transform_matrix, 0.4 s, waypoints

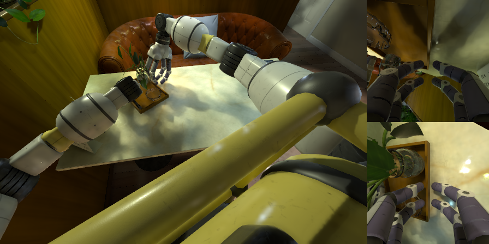R 929 -309 60, -7 34 -94, 17 -92 -34, 21, tips 30 -24 235, 29 23 235, -29 23 235, -29 -23 234. L 893 -69 81, 77 3 -63, -18 97 -17, 25, tips 29 26 234, 29 -25 235, -29 -25 234, -29 25 234. Camera 133 -38 687, 50 -31 -81, -52 -85 0
right matrix: 0.983 0.173 -0.066 0.929 0.185 -0.923 0.338 -0.309 -0.002 -0.344 -0.939 0.060; gripper: 0.021; thumb: 0.030 -0.024 0.235; index: 0.029 0.023 0.235; middle: -0.029 0.023 0.235; ring: -0.029 -0.023 0.234
left matrix: -0.607 -0.183 0.774 0.893 -0.250 0.968 0.033 -0.069 -0.755 -0.173 -0.633 0.081; gripper: 0.025; thumb: 0.029 0.026 0.234; index: 0.029 -0.025 0.235; middle: -0.029 -0.025 0.234; ring: -0.029 0.025 0.234

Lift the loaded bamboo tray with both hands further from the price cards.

right matrix: 0.983 0.173 -0.062 0.927 0.184 -0.924 0.335 -0.300 0.000 -0.341 -0.940 0.028; gripper: 0.023; thumb: 0.030 -0.023 0.235; index: 0.029 0.024 0.235; middle: -0.029 0.024 0.235; ring: -0.029 -0.024 0.234
left matrix: -0.607 -0.183 0.773 0.893 -0.250 0.968 0.033 -0.070 -0.754 -0.174 -0.633 0.048; thumb: 0.029 0.025 0.234; middle: -0.029 -0.025 0.235
